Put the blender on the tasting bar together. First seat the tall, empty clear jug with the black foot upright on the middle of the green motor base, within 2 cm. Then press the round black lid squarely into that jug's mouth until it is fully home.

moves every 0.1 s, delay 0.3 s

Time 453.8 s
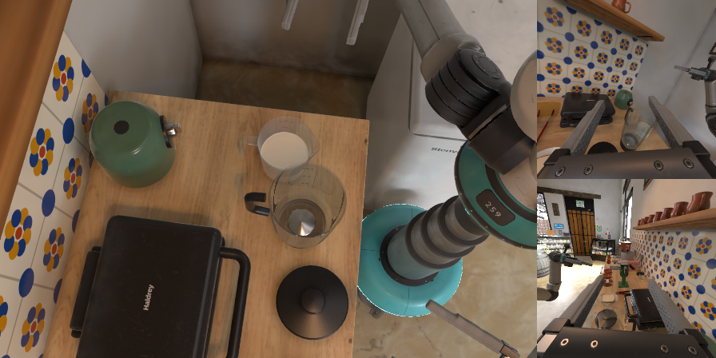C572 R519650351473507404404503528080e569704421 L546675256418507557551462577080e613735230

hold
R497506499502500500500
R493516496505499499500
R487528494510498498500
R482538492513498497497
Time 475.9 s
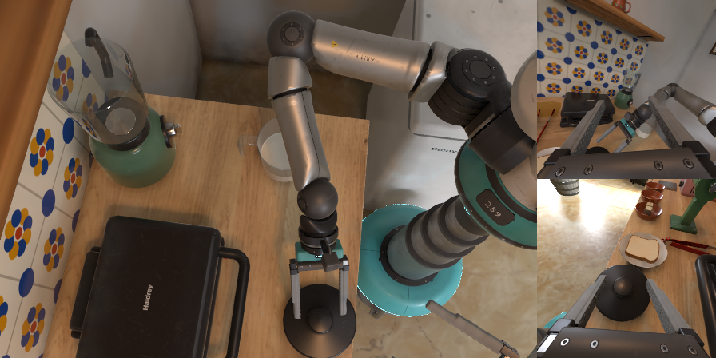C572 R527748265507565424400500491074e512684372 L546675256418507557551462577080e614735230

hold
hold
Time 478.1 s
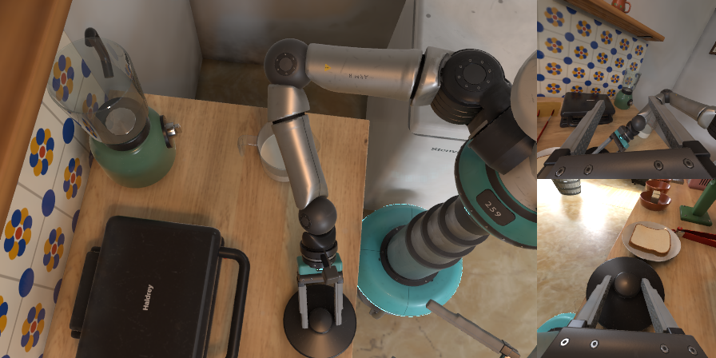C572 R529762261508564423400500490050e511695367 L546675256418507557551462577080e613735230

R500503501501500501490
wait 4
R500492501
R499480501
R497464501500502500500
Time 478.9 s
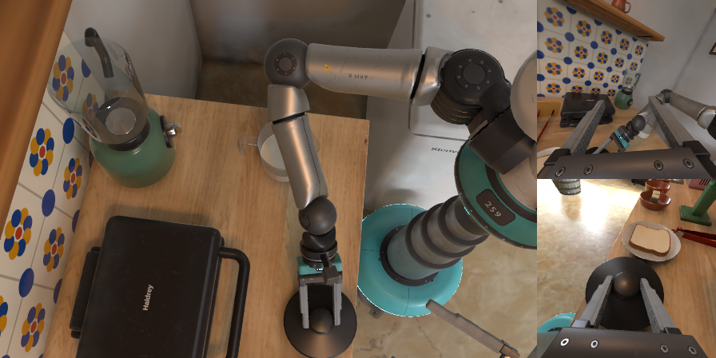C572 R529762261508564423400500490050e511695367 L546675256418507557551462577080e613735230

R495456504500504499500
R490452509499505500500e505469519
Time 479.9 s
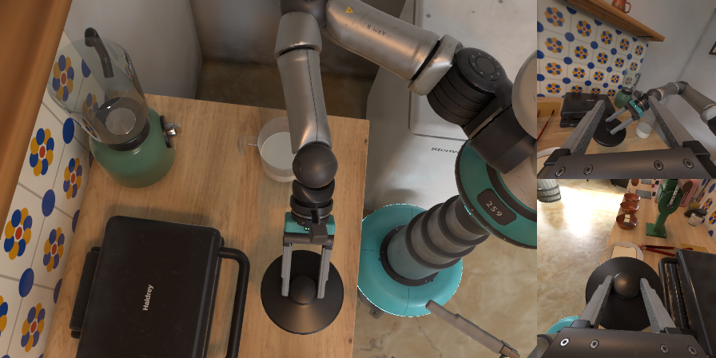C572 R516725274494564424400500508050e518677386 L546675256418507557551462577080e614735231

R474467533500511500500
R474468533500511500500
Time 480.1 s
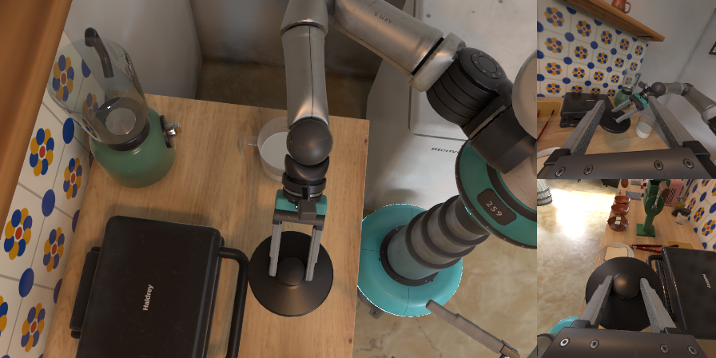C572 R511718281489564424401500514050e523678394 L546675256418507557551462577080e614735231

R473468534500512500500
R473468534500513500500
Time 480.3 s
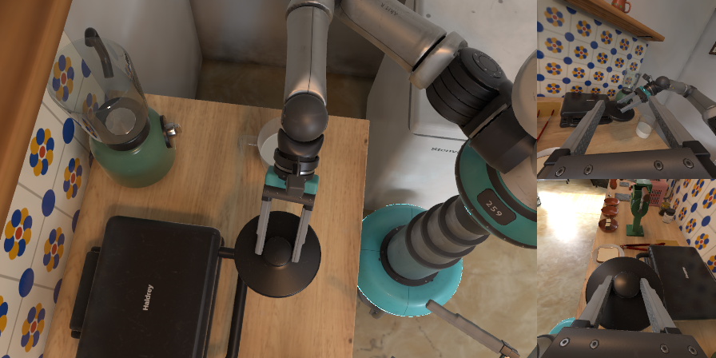C572 R505710288483564425403500523050e527680399 L546675256418507557551462577080e614735231

R475469534500513500500
R475469535500513500500
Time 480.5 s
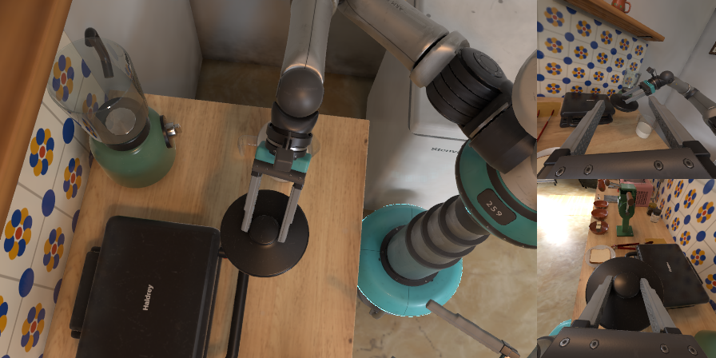C572 R499703295477564427405500530050e530681402 L546675256418507557551462577080e614735231

R475469536500513500500
R474469536500513500500
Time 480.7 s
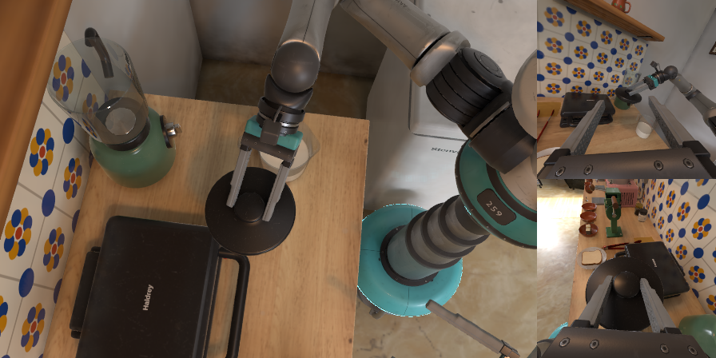C572 R493696303470564430408500540050e532682405 L546675256418507557551462577080e614735231

R474470536500514500500
R474471537500515500500
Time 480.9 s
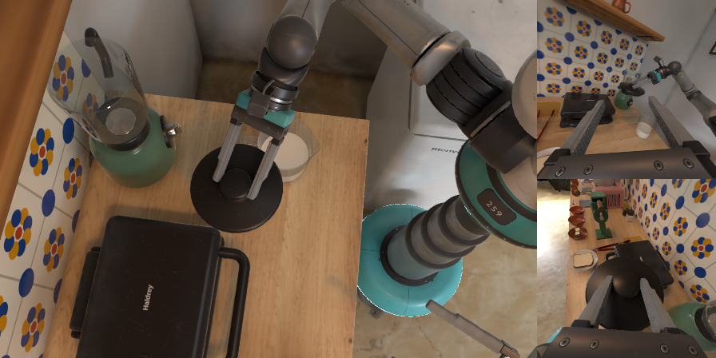C572 R488689311463564433413500549050e534683406 L546675256418507557551462577080e614735231

R474472538500515500500
R474474539500515500500
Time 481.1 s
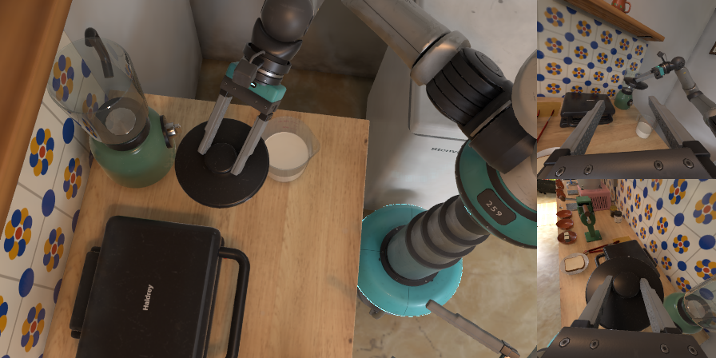C572 R482682319456564437418500557050e534682406 L546675256418507557551462577080e614735231

R473477540501516500500
R471482542501517501500
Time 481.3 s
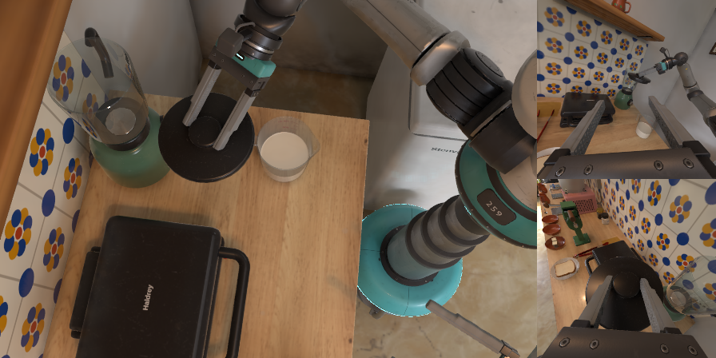C572 R476676327450564442425500566050e534681406 L546675256418507557551462577080e614735231

R470489543500517501500
R471500540500517500500
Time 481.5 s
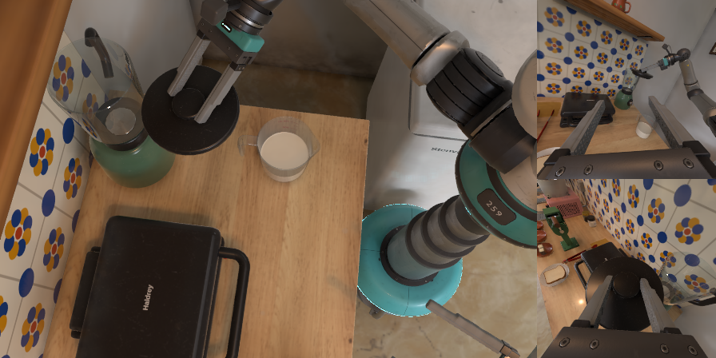C572 R470670336444564448433501574050e533679405 L546675256418507557551462577080e614735231

R475509534500515500500
R482513525501511501500
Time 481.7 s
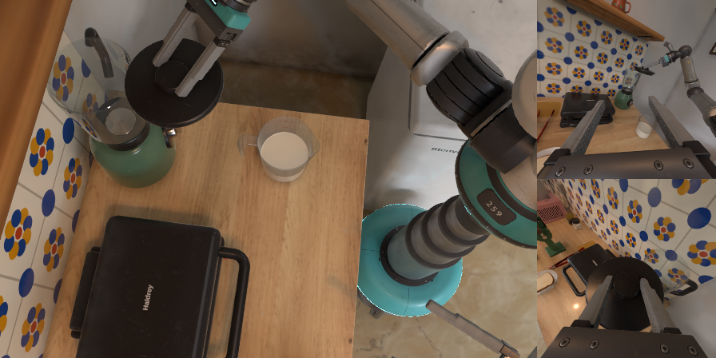C572 R464665345437565456443500582050e532678404 L546675256418507557551462577080e614735231

R488512516500508501500
R494507506500504500500
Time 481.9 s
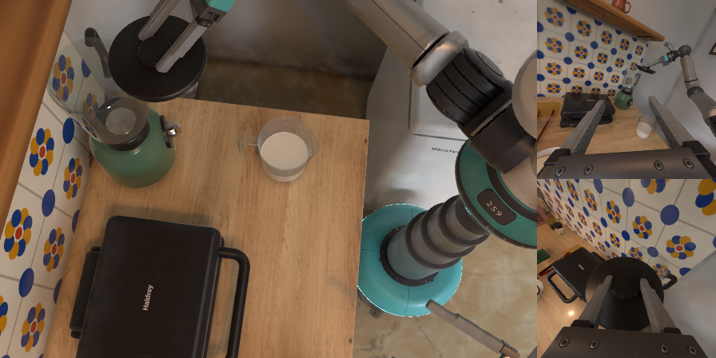C572 R458665354432565464454500589050e532678404 L546675256418507557551462577080e614735231

R499502501
hold
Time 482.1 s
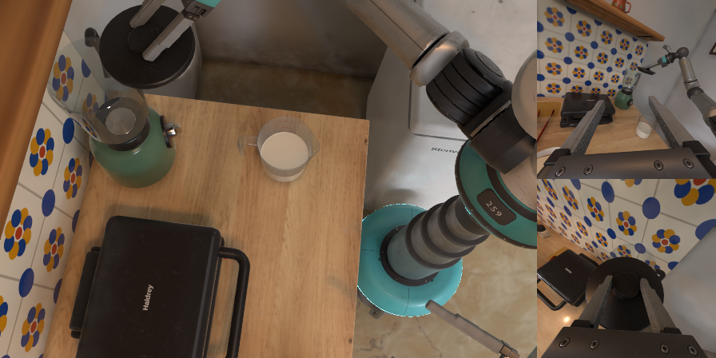C572 R453668360429564471462500592050e533679405 L546675256418507557551462577080e614735231

hold
hold
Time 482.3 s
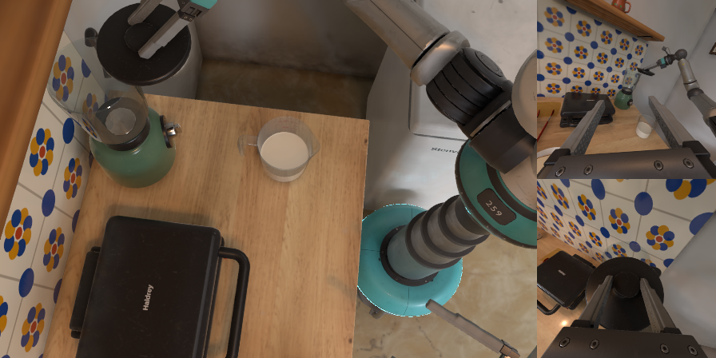C572 R452670362428564473465500594050e533680405 L546675256418507557551462577080e614735231

hold
hold
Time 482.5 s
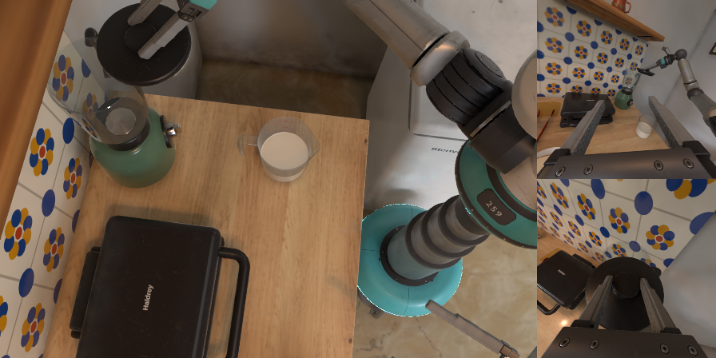C572 R452670362428564473465500594050e533680405 L546675256418507557551462577080e614735231

R500499499
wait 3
R490500496
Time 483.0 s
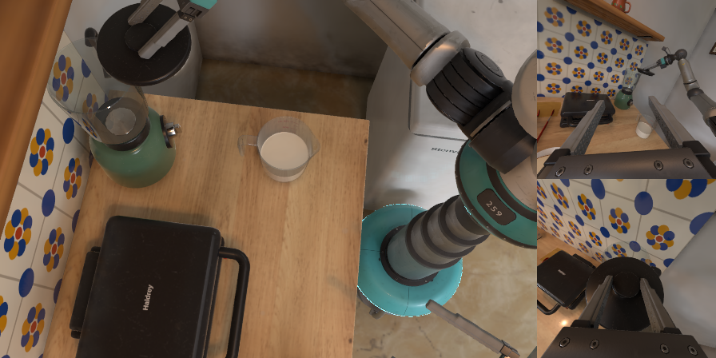C572 R452670362428564473465500594050e533680405 L546675256418507557551462577080e614735231

R479501492
R470502488
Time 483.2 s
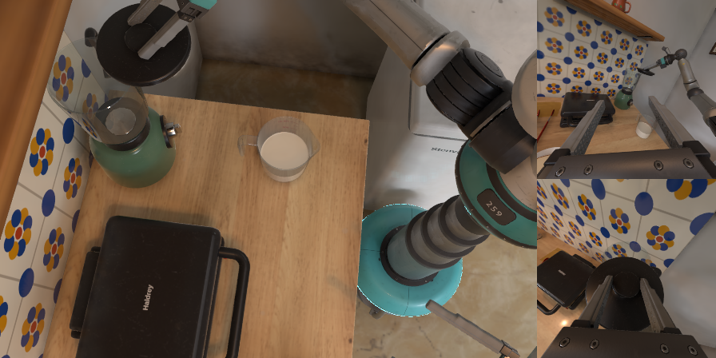C572 R452669362428564473465500594050e533680405 L546675256418507557551462577080e614735231

R466502487
R465501487500501501500
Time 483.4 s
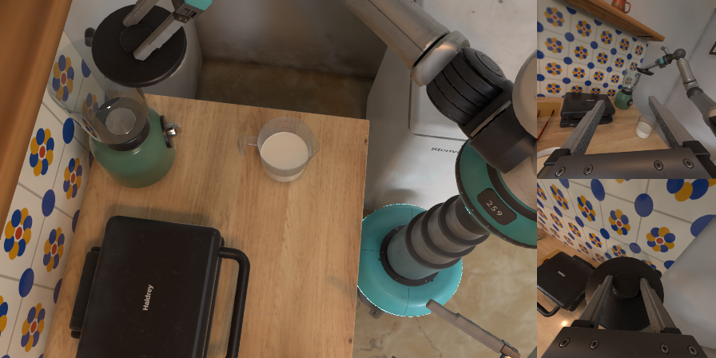C572 R449669361428564473465500594050e532679404 L546675256418507557551462577080e614735231

R468501488
R477504491500500501500
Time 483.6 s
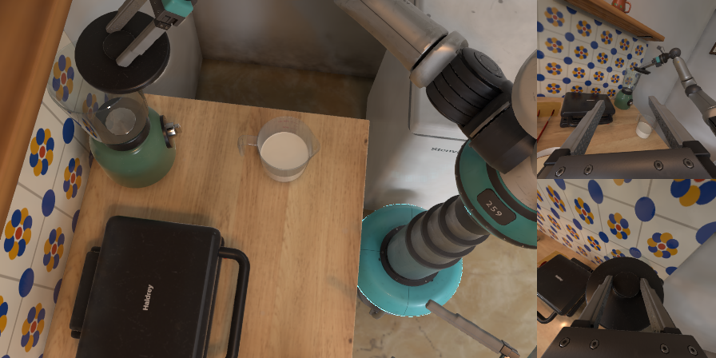C572 R442670358429565473465500594050e529676401 L546675256418507557551462577080e614735231

R487507495
R495509498
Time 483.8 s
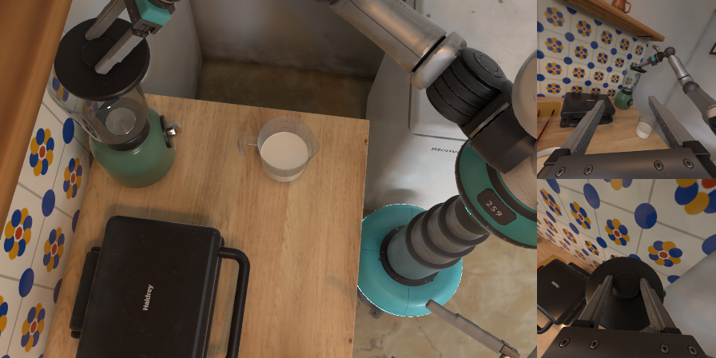C572 R434670355428564473465500594050e526673396 L546675256418507557551462577080e614735231

R498510499
R499510500
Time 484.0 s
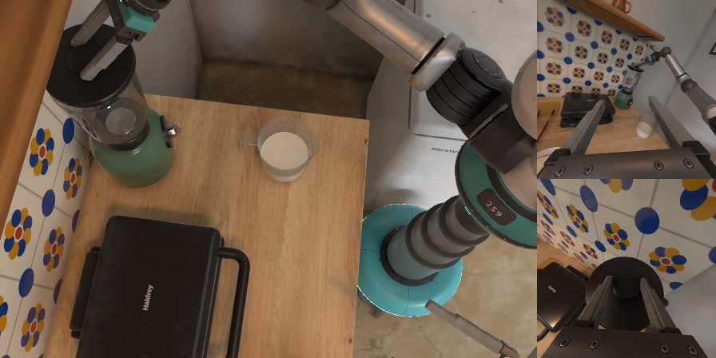C572 R430672353428564473465500594050e524672393 L546675256418507557551462577080e614735231

R500509500
R501506501
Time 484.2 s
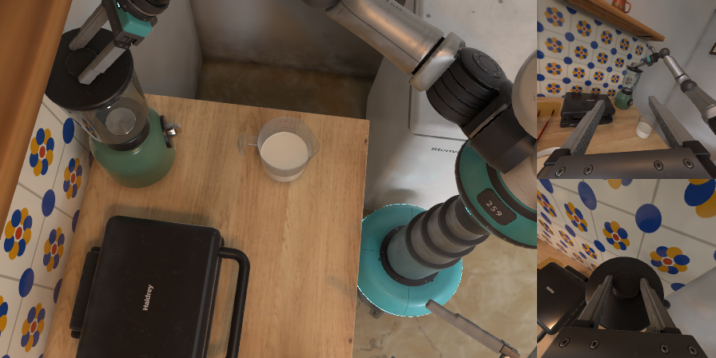C572 R429674353428564473465500594050e523672393 L546675256418507557551462577080e614735231

hold
R500501500
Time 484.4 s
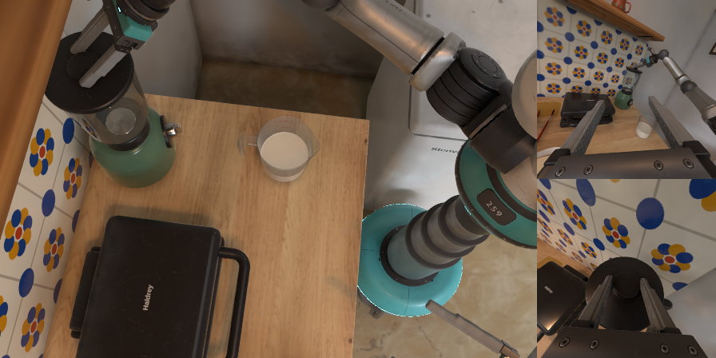C572 R428676353428564473465500594050e524673393 L546675256418507557551462577080e614735231

hold
R500502500
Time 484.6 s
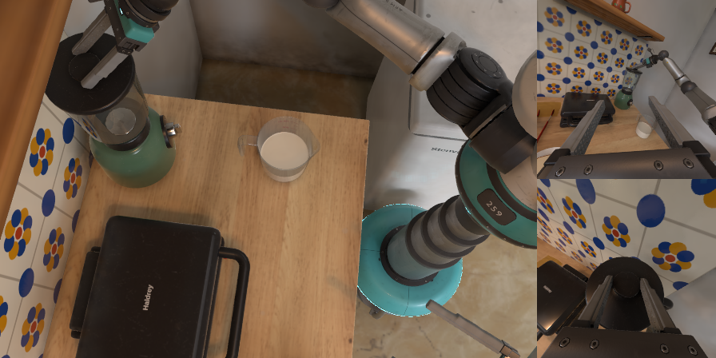C572 R429677353428564473465500594050e524674394 L546675256418507557551462577080e614735231

R500504500
R500506500
R500508500
R500510500
R500511500
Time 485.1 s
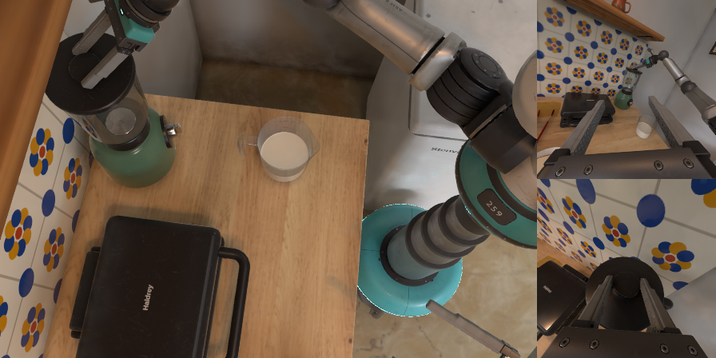C572 R429677353427563473465500594050e524674394 L546675256418507557551462577080e614735231

hold
hold
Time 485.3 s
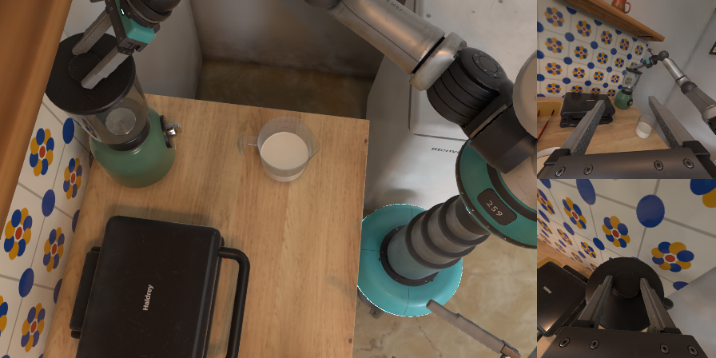C572 R429677353427562473465500594050e524674395 L546675256418507557551462577080e614735231

hold
hold
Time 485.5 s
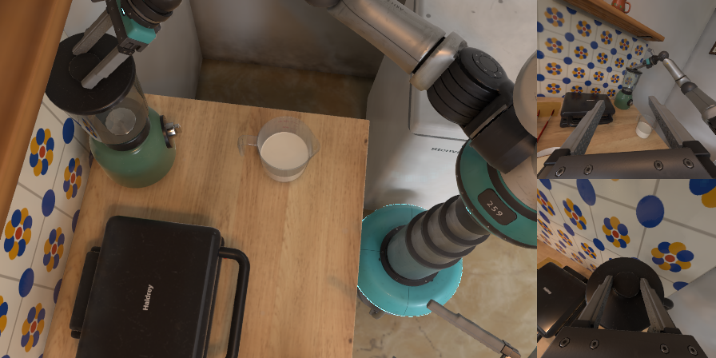C572 R429677353426562473465500594050e524675395 L546675256418507557551462577080e614735231

R500506500
R500502500501500497514
R500501500
hold
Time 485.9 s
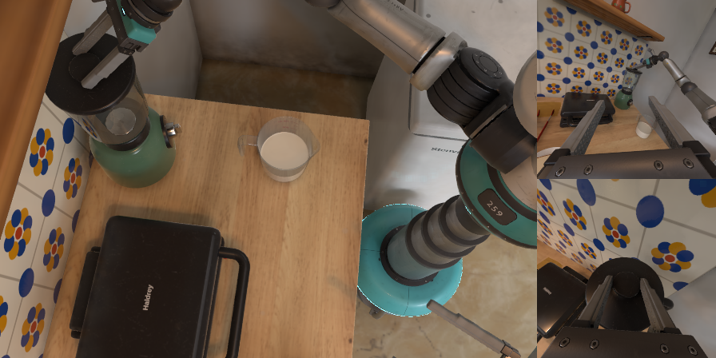C572 R429677353426562473465500594050e524675395 L546675256418507557551462577080e614735231

R499500500
R500499500500500500516
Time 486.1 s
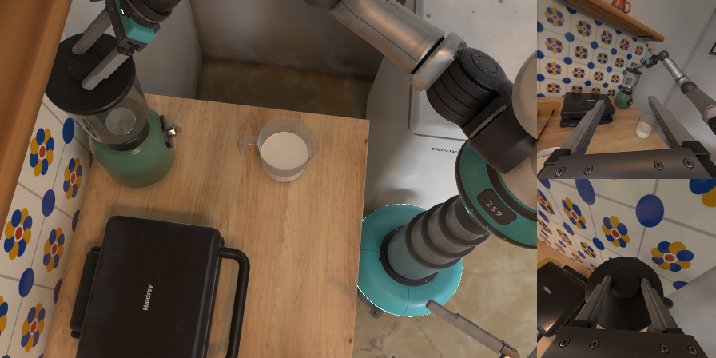C572 R429677353427563473466500594058e524674395 L546675256418507557551462577080e614735231

R505492501
R513484503
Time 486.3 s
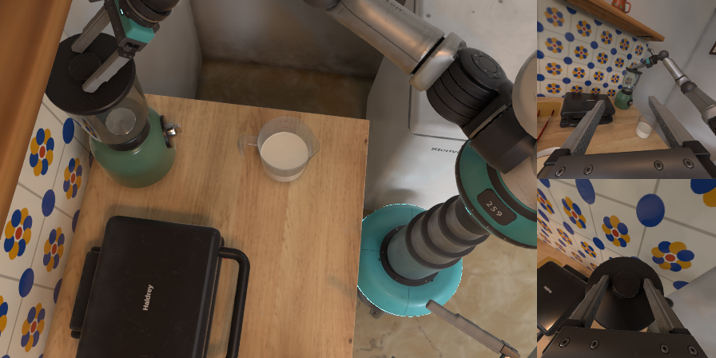C572 R429677353428564473465500594064e524674394 L546675256418507557551462577080e614735231

R527485504
R540491504
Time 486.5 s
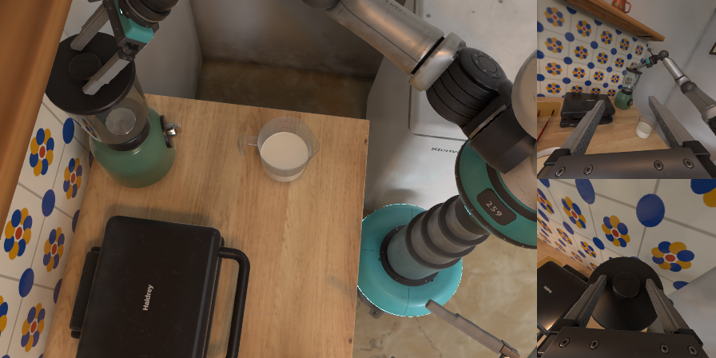C572 R429676353428564473465500594077e524674394 L546675256418507557551462577080e614735231

R548495505
R550497504
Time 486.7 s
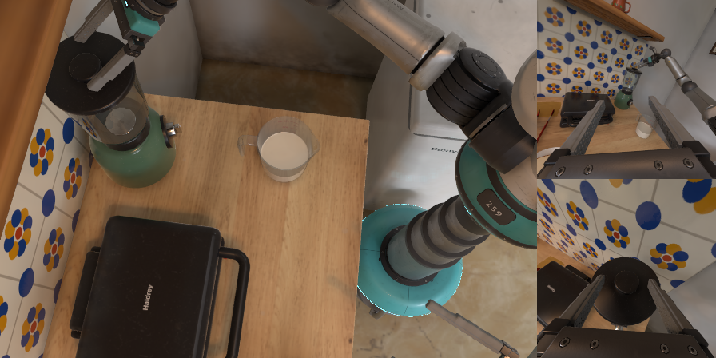C572 R433672354427563473465500594080e524674395 L546675256418507557551462577080e614735231

R546498503500499499500
R541498503
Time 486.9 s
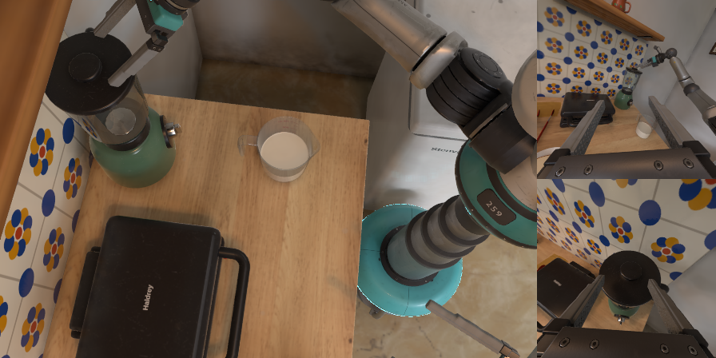C572 R443671355427563473466500594080e528676399 L546675256418507557551462577080e614735231

R532498502
R522499502
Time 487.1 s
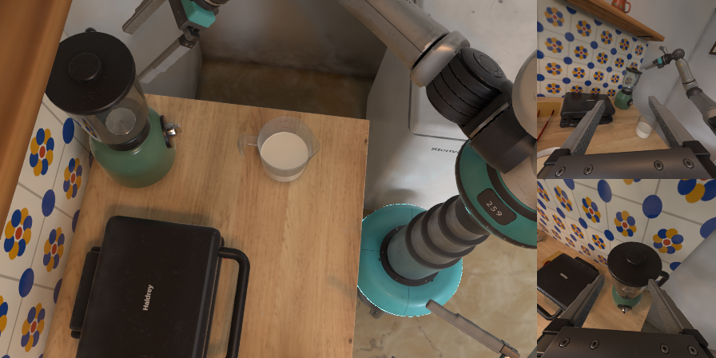C572 R454670356427563474466500594080e532679404 L546675256418507557551462577080e614735231

R510500500
R503500500
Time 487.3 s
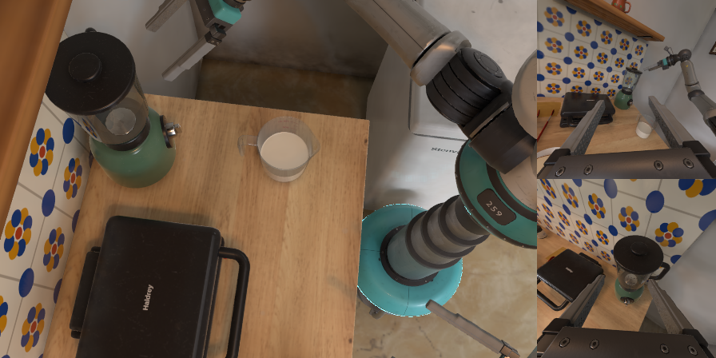C572 R462670356427563473465500594080e535681407 L546675256418507557551462577080e614735231

hold
hold
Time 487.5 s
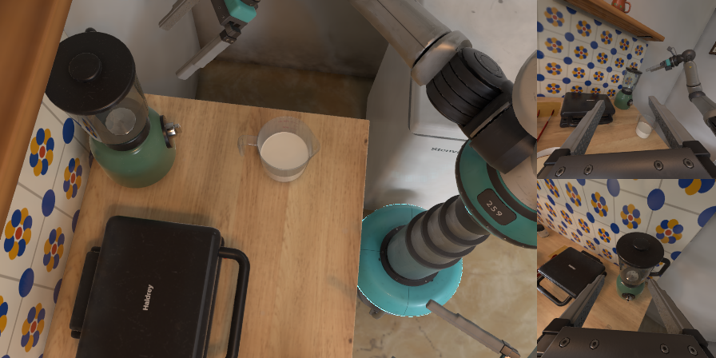C572 R466670357428564473465500594080e536682408 L546675256418507557551462577080e614735231

hold
hold
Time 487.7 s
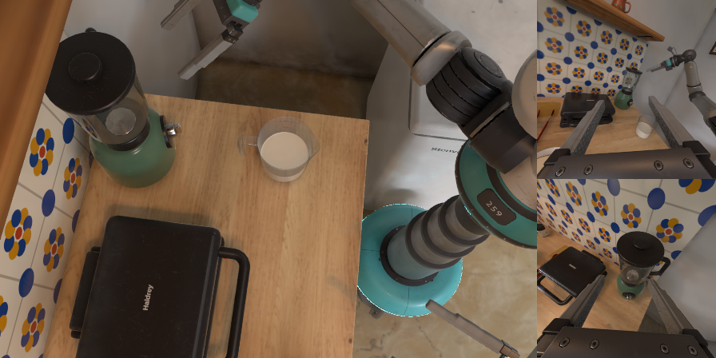C572 R466670357428564473465500594080e536683408 L546675256418507557551462577080e614735231

hold
hold
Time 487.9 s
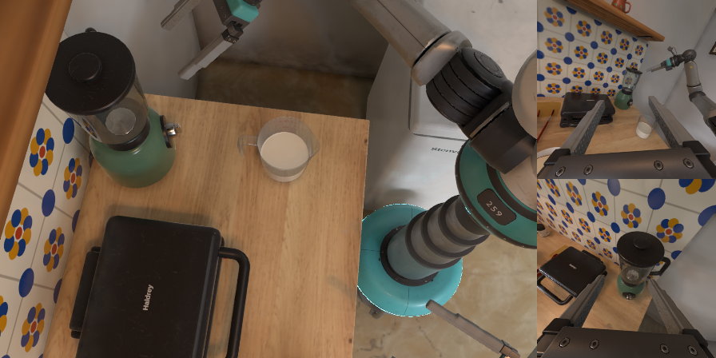C572 R466670357428564473465500594080e536682408 L546675256418507557551462577080e614735231

hold
hold
